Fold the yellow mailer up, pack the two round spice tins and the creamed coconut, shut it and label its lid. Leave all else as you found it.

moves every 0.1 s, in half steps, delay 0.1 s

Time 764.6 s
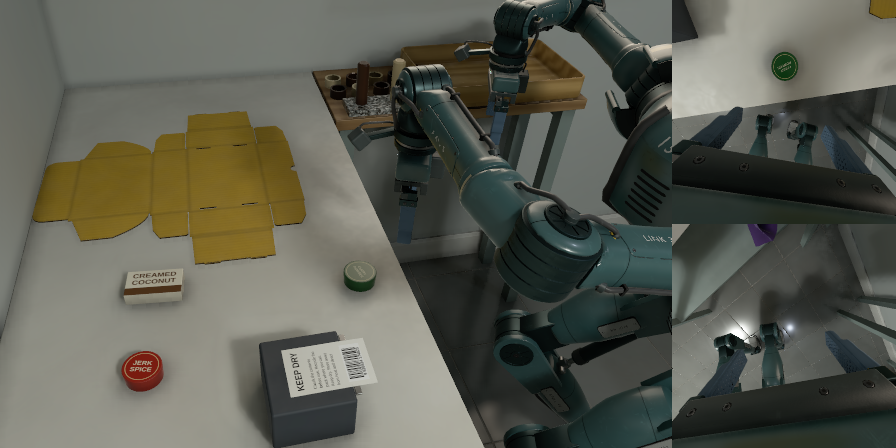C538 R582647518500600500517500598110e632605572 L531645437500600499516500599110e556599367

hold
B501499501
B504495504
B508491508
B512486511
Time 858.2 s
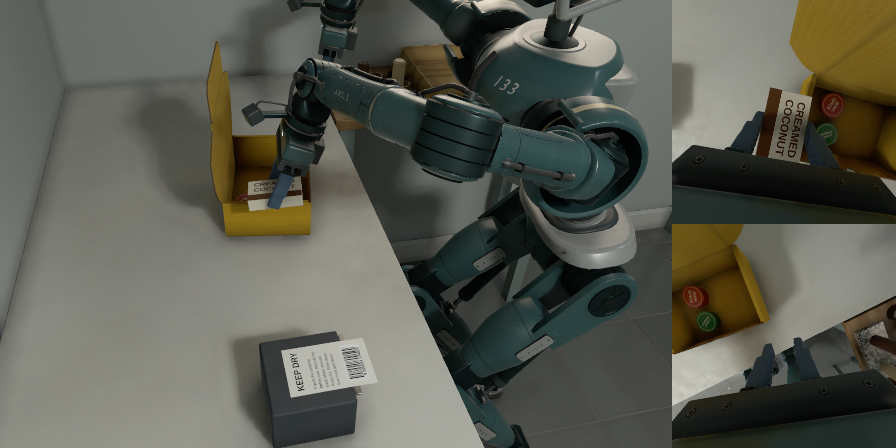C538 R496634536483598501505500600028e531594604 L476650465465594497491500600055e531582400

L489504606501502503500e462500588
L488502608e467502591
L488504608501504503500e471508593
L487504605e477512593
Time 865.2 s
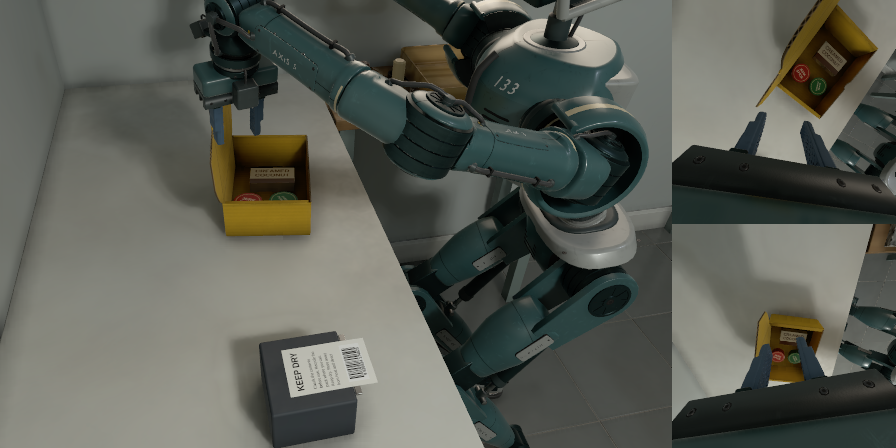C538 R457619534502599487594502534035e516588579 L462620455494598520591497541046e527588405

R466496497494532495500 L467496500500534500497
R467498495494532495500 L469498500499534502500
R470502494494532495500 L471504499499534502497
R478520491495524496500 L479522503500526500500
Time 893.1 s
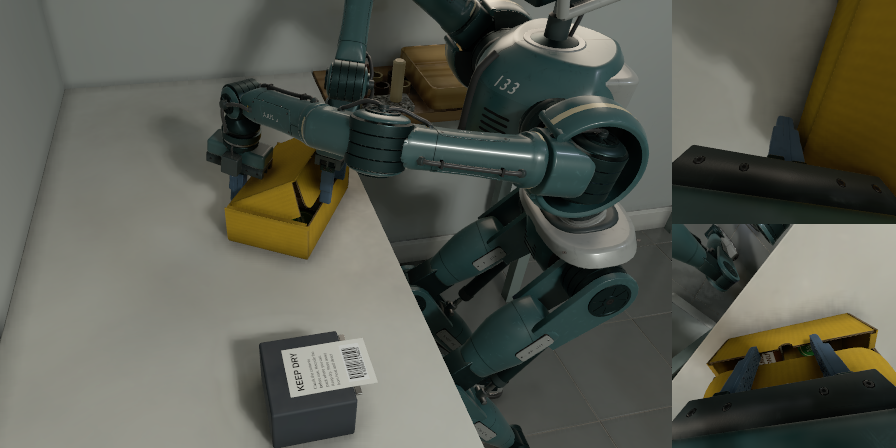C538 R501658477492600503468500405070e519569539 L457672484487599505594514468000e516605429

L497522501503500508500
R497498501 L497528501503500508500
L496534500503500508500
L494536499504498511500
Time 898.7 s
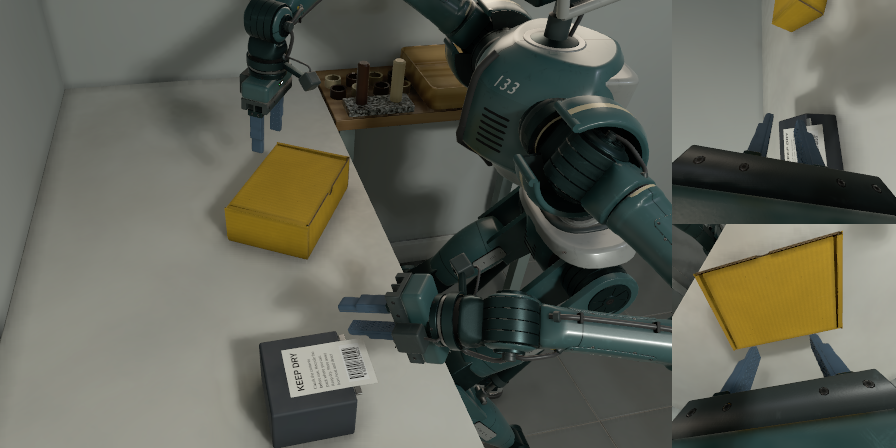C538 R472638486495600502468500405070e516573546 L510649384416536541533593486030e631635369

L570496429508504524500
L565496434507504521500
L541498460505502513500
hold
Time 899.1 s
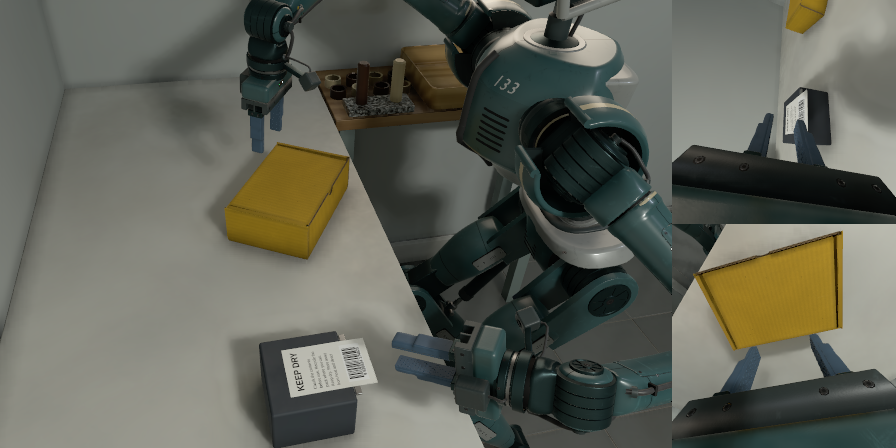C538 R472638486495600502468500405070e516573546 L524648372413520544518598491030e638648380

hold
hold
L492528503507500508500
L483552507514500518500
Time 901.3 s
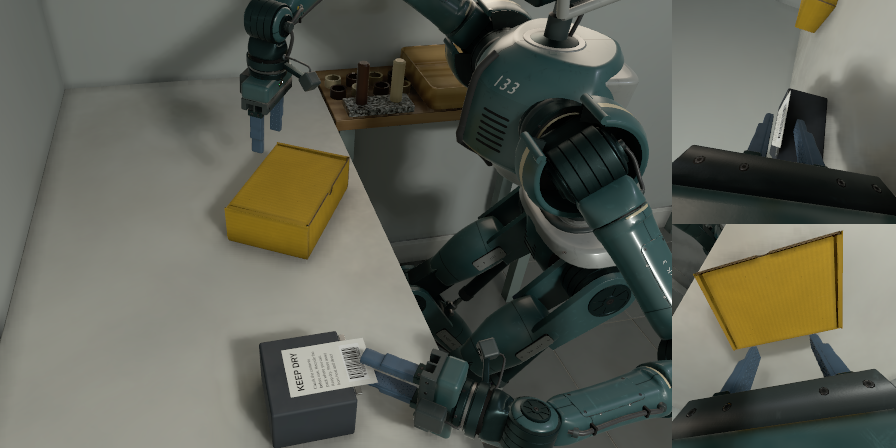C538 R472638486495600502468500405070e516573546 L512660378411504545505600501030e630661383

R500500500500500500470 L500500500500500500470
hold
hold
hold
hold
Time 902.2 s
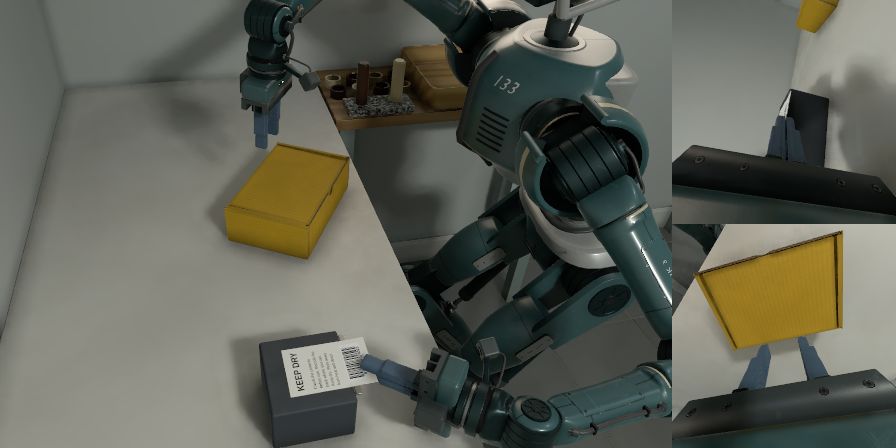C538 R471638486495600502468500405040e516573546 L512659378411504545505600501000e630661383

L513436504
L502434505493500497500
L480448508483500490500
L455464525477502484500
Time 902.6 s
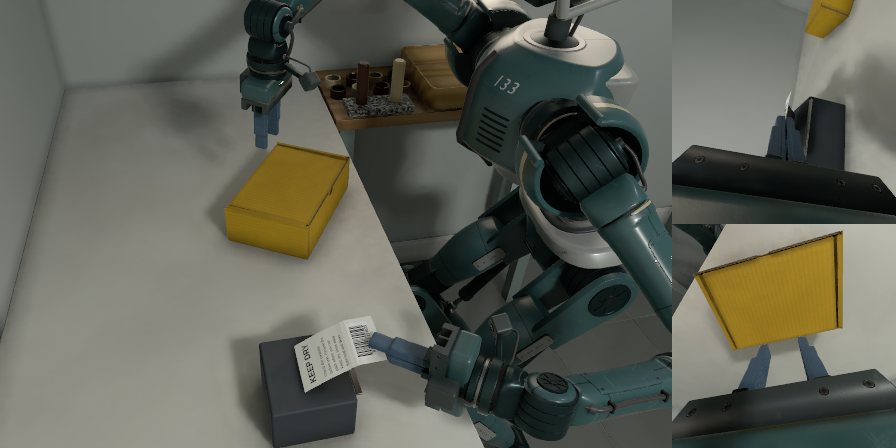C538 R472638486495600502468500405040e516573546 L513646378411508545508600497000e632652377

L434476546472504484500
L427484565475508488500
L433492579479512492500
L441500589485514495500
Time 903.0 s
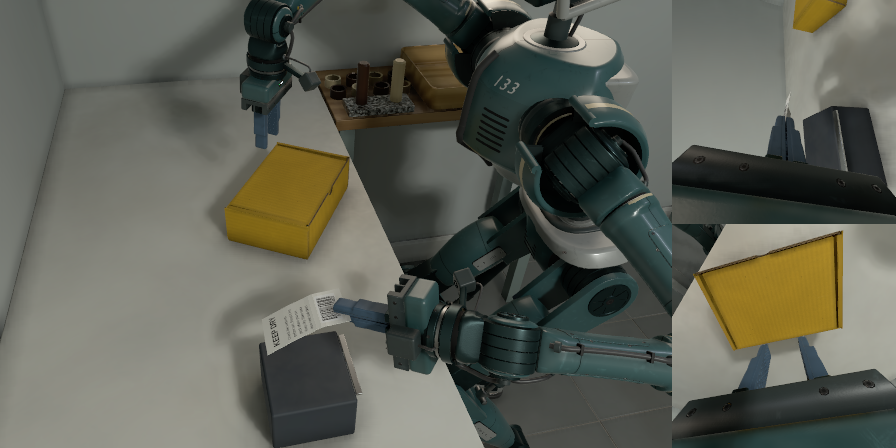C538 R472638486495600502468500405040e516573546 L499641390415526546517596478000e619634363

L450504598490516497500
L459508603496516500500e418426472
L467510604500516500500e417432482
L478512609504518500500e416452490
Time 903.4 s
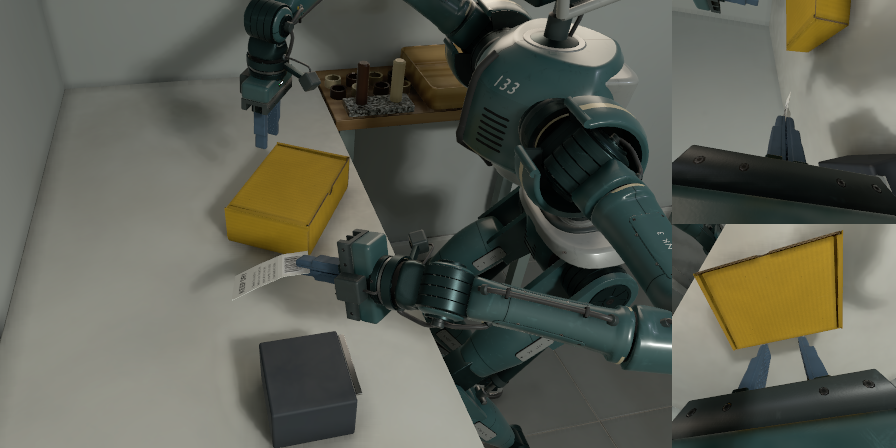C538 R472638486495600502468500405040e516573546 L489643412421530554515594470000e600618357

Re499502502 L485510608506518501500e419470498
L493512610509518500500
L502510616512520499500
L507508614513520500500
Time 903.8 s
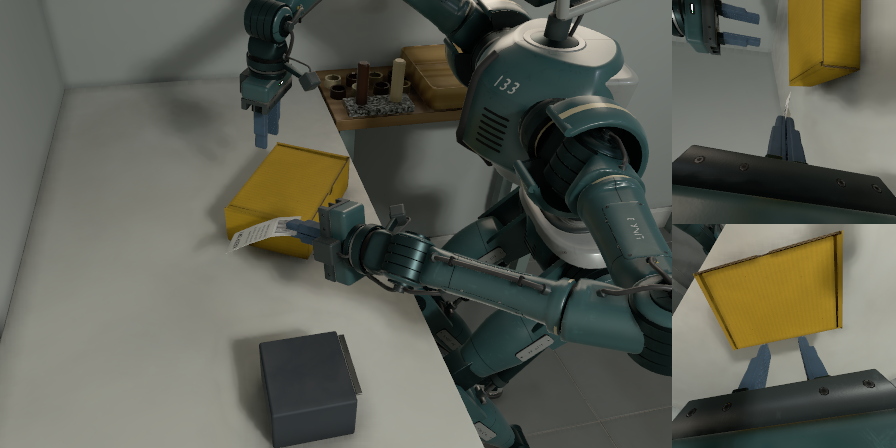C538 R472638486495600502468500405040e516573546 L486645436430527566511596474000e582614357

L515506612515518501500
L522502606518518500500
L526496599519516498500
L529496592520516496500
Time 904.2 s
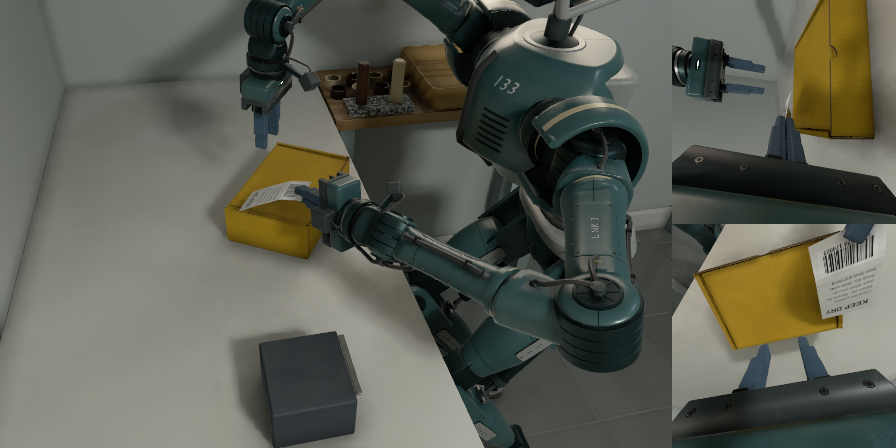C538 R472638486495600502468500405040e516573546 L489646460440518578509598484000e567619361

L531494588521516497500e449546527
L523496567517512497500e463542522
L512498530e484520510
L504498506
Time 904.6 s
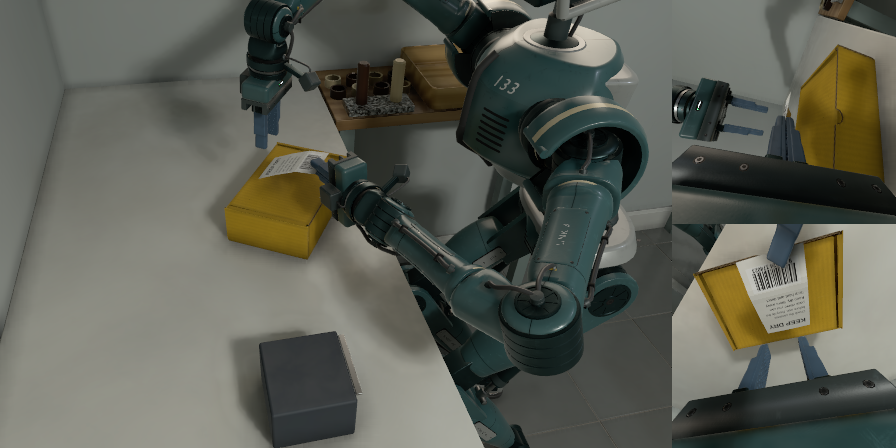C538 R472638486495600502468500405040e516573546 L495645477448508585510599497000e559626365

hold
hold
R500520500 L489516504499500497500
R502542501 L479532507498500495500
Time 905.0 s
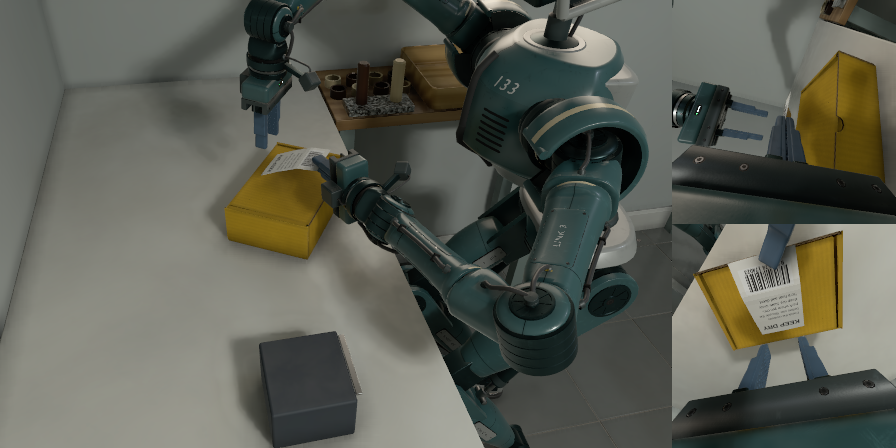C538 R472638486495600502468500405040e515574546 L495645477448508585510599496000e558627365

R499550502e492512498 L481540507498500495500
R502548501e493510497 L492536503498500495500
R503548499 L503534499498500495500
R502548501 L506530496498500495500
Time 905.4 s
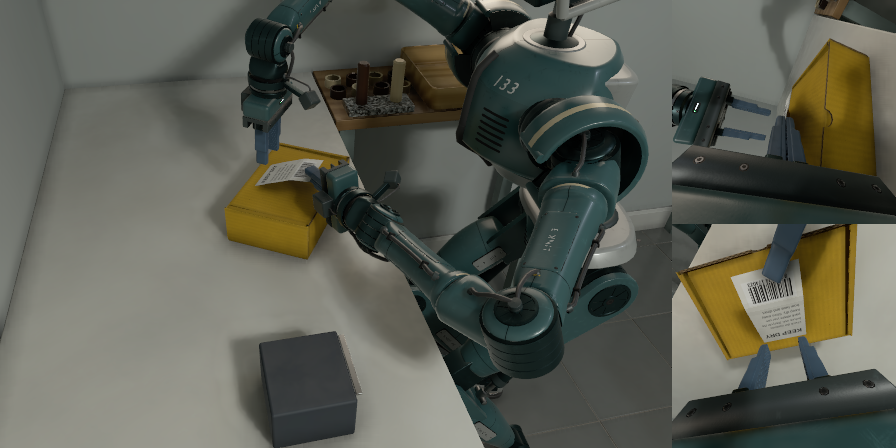C538 R472649486495600502468500405040e513577546 L492653478449512585515599495000e557632367

R500538500 L505520498
R500528500
R500526500 L500500500
R500526500
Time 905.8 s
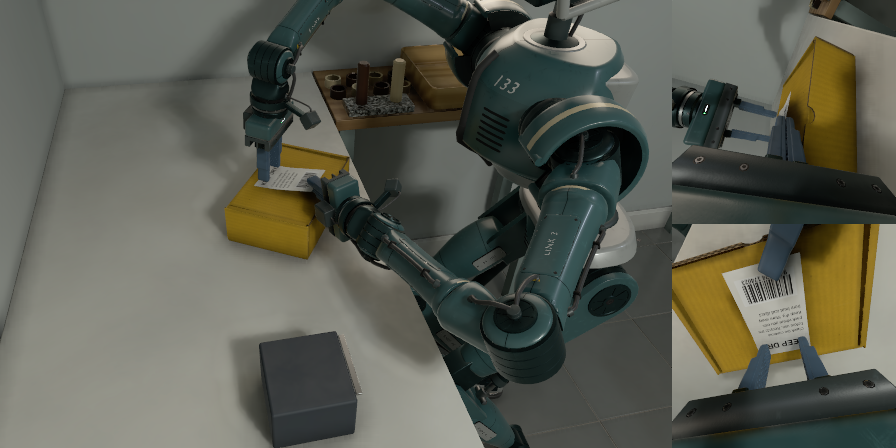C538 R472658486495600502468500405040e512580545 L493656478449513585516598495000e557633367

R500516500
hold
hold
hold
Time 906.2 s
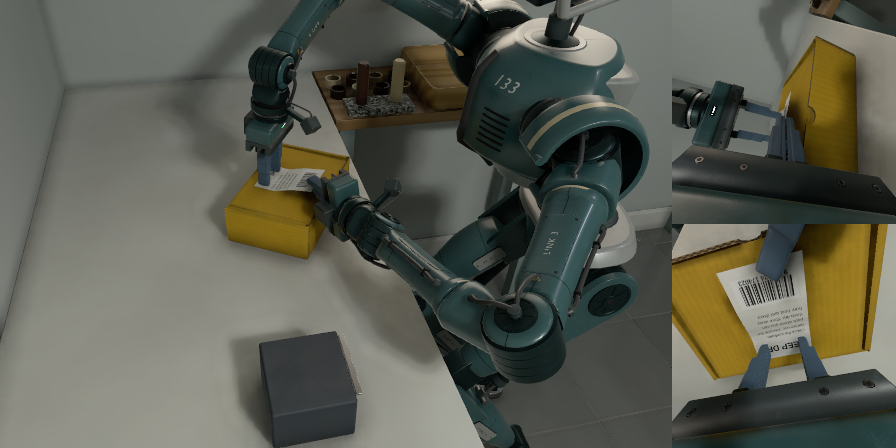C538 R472658486495600501468500405039e512580545 L493656478449513585516598495000e557633367

L500494500500500500514
L502490496
L509494486
L515496474
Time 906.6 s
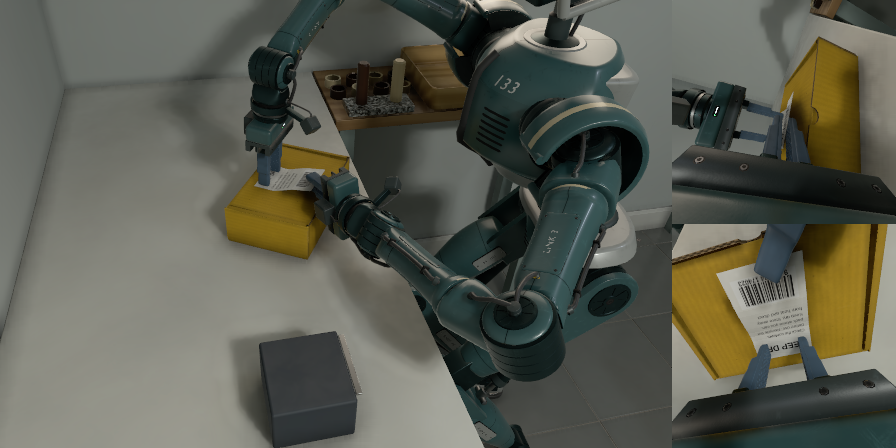C538 R472658486495600501468500405039e512580545 L493655478449513585516599494014e559632366

L516498468
L518498467
L523490462
R502512501 L526480455
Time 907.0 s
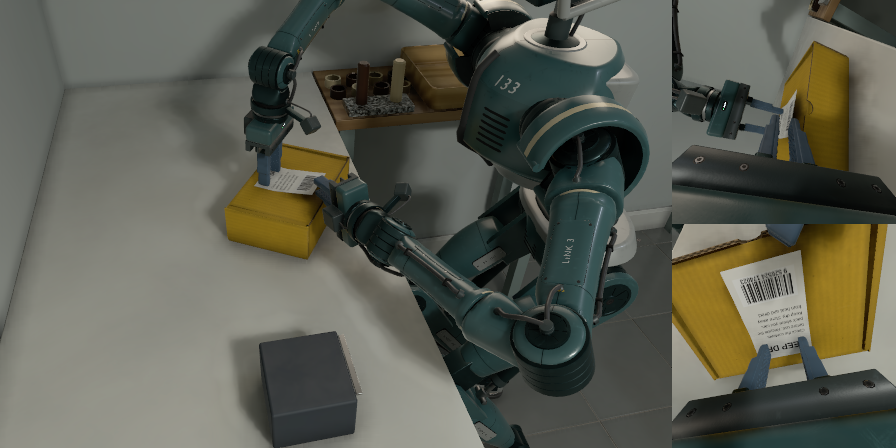C538 R472658486495600501468500405039e512580545 L498654470449513585516598495014e571636362

R503502499 L529474450500502500500
R510492498 L530474452
R532490489 L518482471
R547496485 L504492491
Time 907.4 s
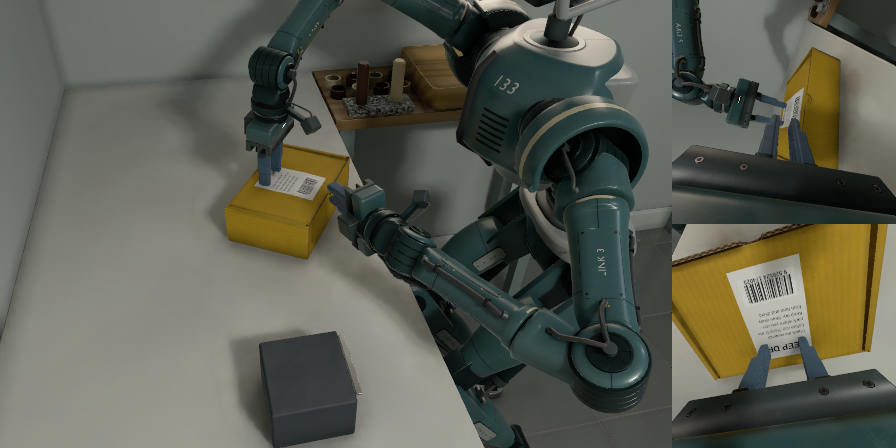C538 R474658485495600502468500405040e513578545 L504649460450514585517598494014e585636360

R534512490 L498498499
R512520497
R502516501
R502512501
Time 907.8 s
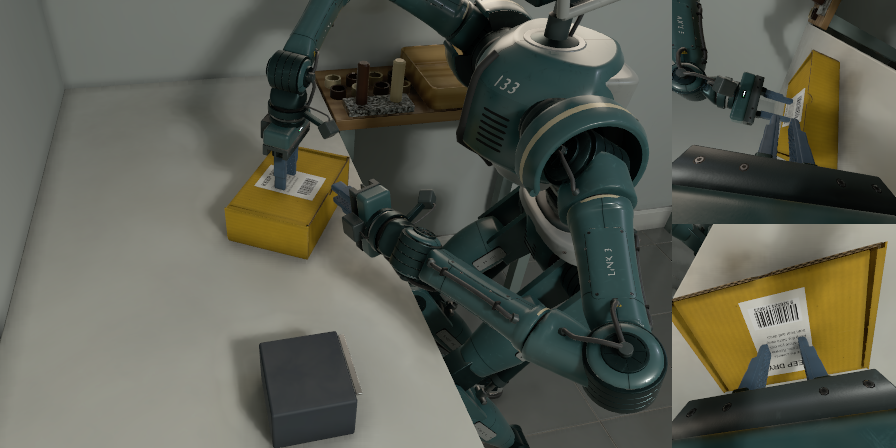C538 R479659483494600501468500405039e513577545 L504648460450513585516598494014e585636360

R503502499
R510490498
R529490492
R540496486
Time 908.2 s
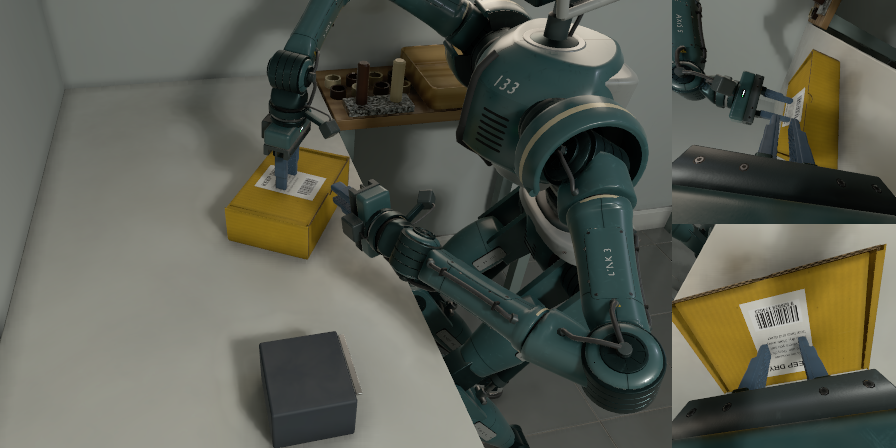C538 R481657483495600502468500405040e514576545 L504649460450513585517598495014e585637360

R529512490
R510520498
R500516500
R500510500
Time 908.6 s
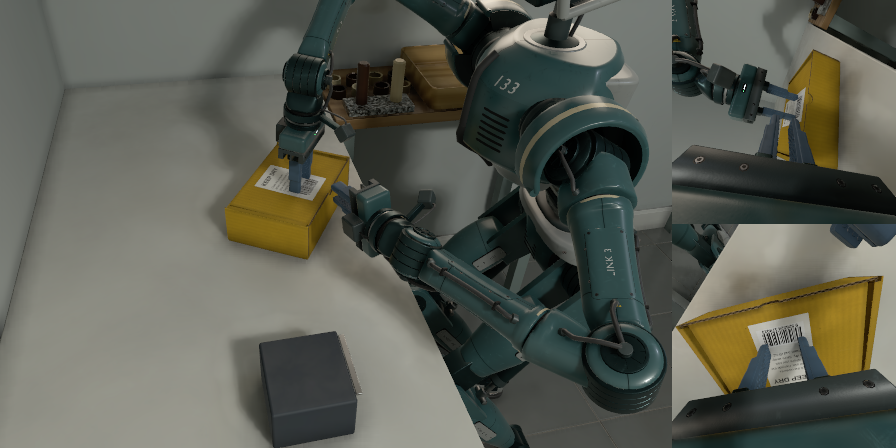C538 R486659481495600501468500405039e514575544 L504648460450513585516599494014e585636360

R502500501
R508488497
R527488491
R540496486
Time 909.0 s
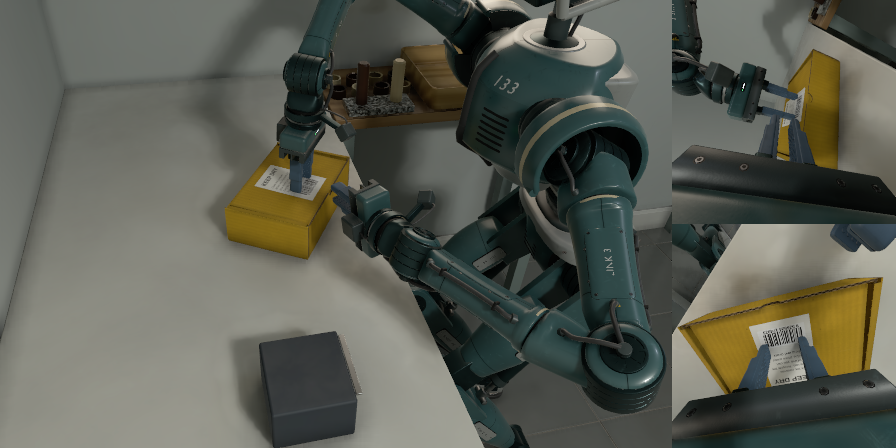C538 R488657481495600502468500405040e515574544 L504649460450513585516598495014e585637360

R529512490
R510522498
hold
R499508502
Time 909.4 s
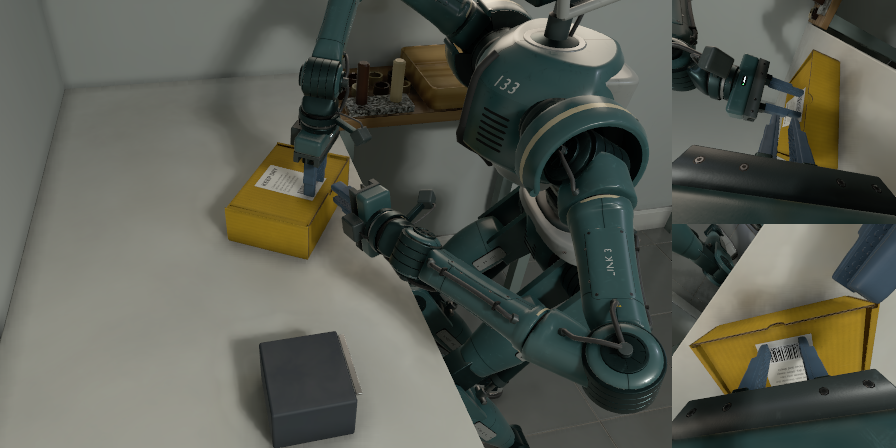C538 R493659479495600501468500405040e516573543 L504648460450513585516599495014e585636360

R499492502e505492498
R499474502
R498474499
hold
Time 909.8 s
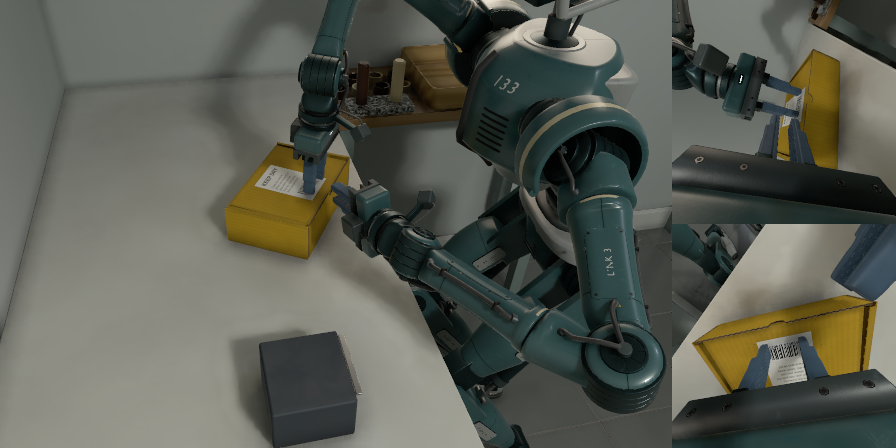C538 R493656479495600502468500405040e517571543 L504649460450513585516598495014e585637360

hold
hold
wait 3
R499500502
hold
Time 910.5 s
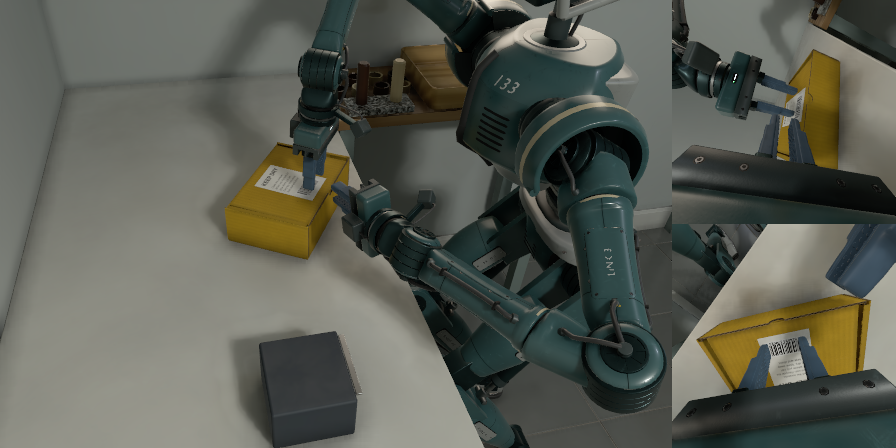C538 R493655479495600502468500405040e517571543 L504649460450513585516598495014e585636360

hold
hold
R508468524500500500540 L496486489500500500540
R517436548 L492474476500500500540
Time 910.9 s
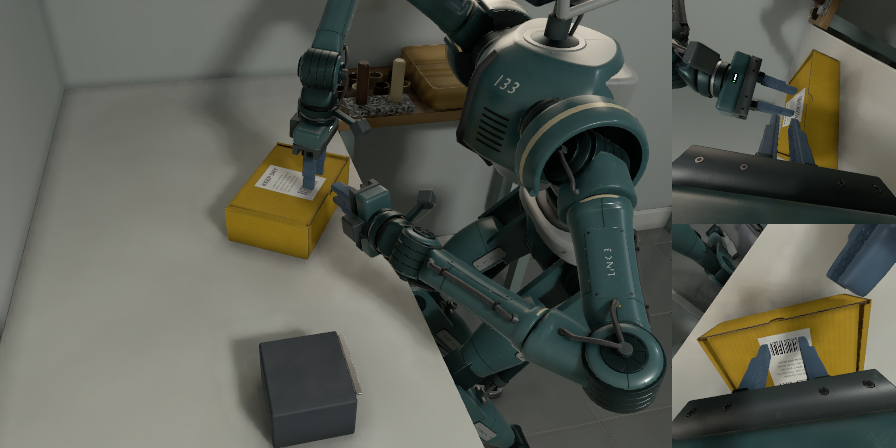C538 R493653481495600502468500405045e518570546 L503648459450513585516598495015e585636359

R521424557 L492470471500500500540
R520426556 L492470471500500500540e512492497
R520426556 L490470471500500500540e512496497
R519430553 L490472475500500500538e510498498
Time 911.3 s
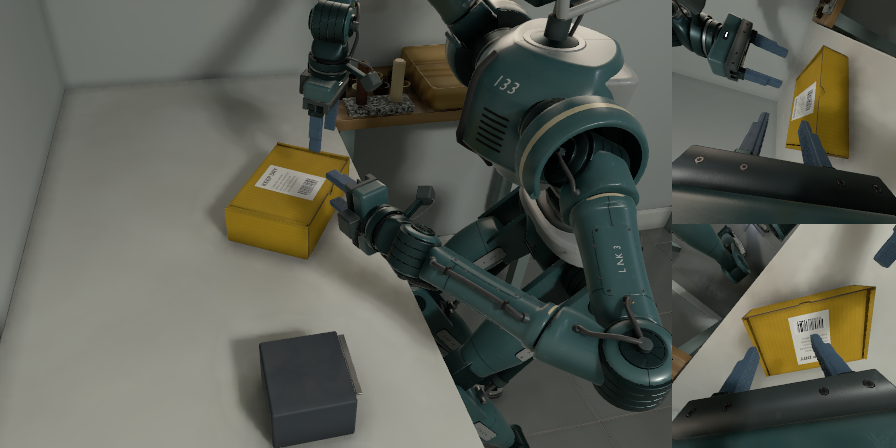C538 R498636494495600502468500405080e526562561 L501641452450513585517598494051e588634358

R511456532 L494482486e504500500
hold
hold
hold
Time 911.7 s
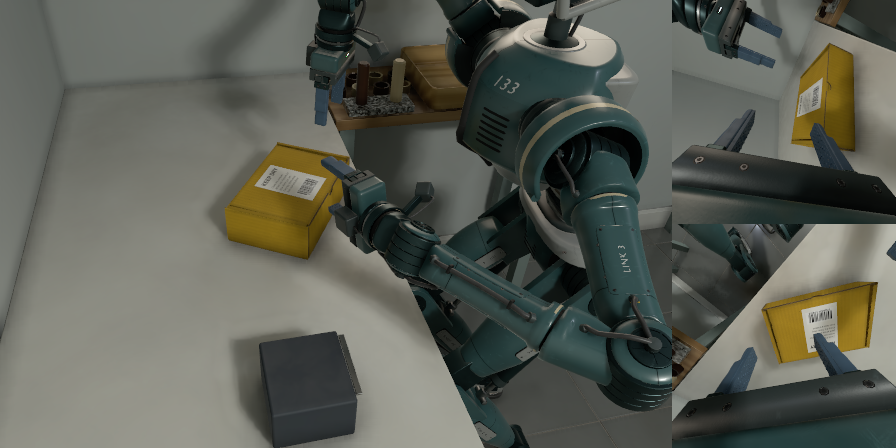C538 R499630498495600502468500405080e529561565 L501639450450513585517598494080e589634359

L502500501
hold
R500500500
hold
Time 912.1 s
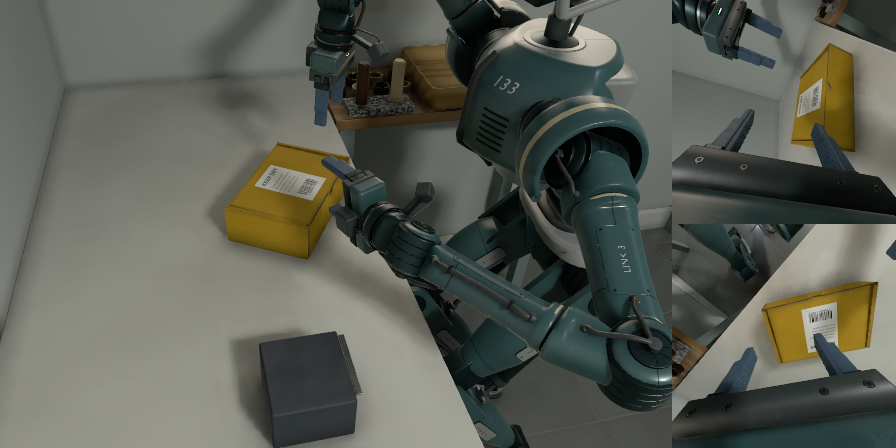C538 R499630498495600502468500405080e529561565 L501639450450513585516598495080e589634358

hold
hold
hold
hold
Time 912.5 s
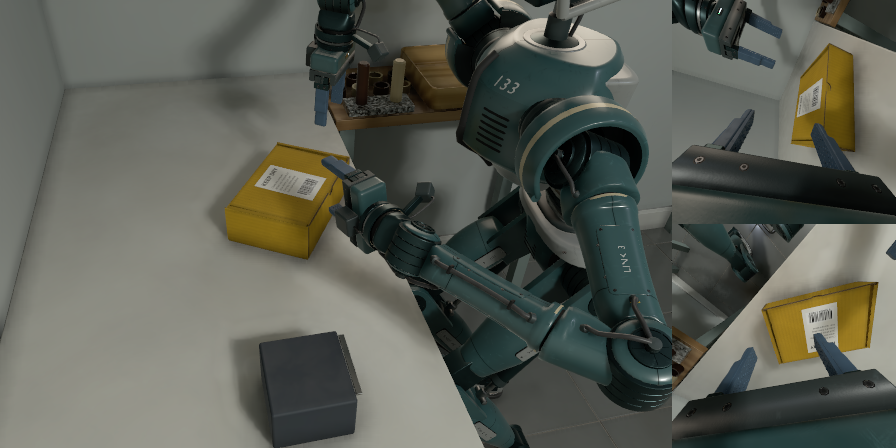C538 R499630498495600502468500405080e529561565 L501639450450513585516598495080e589634358

hold
hold
hold
hold
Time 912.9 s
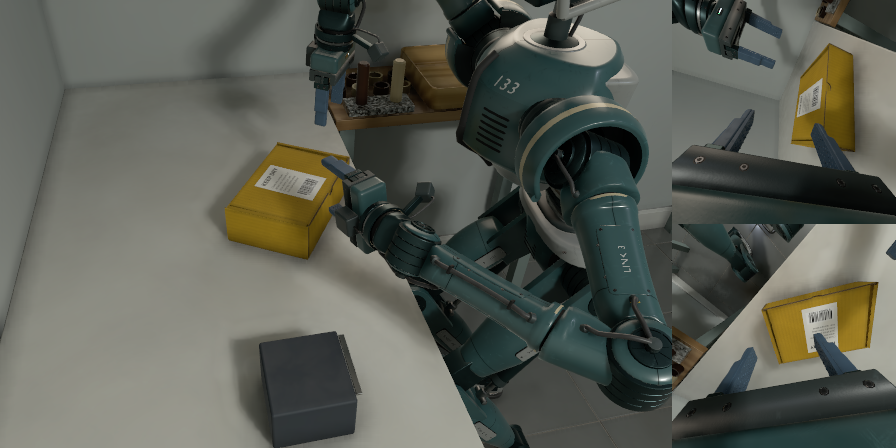C538 R499630498495600502468500405080e529561565 L501639450450513585516598495080e589634358

done
